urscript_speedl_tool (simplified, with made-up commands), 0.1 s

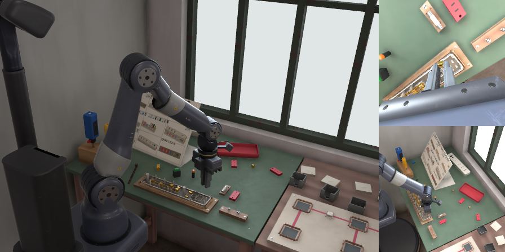R 82 811 1156, 0 100 0, 61 -1 -79, 10. Base. Camera 882, 1 45 89, 100 -3 0

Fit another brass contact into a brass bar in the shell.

speedl(in_tool([-0.150, -0.209, -0.028, 0.05, -0.01, -0.79]), a=5)
rq_move(254)
set_base([0.000, 0.000, 0.00])
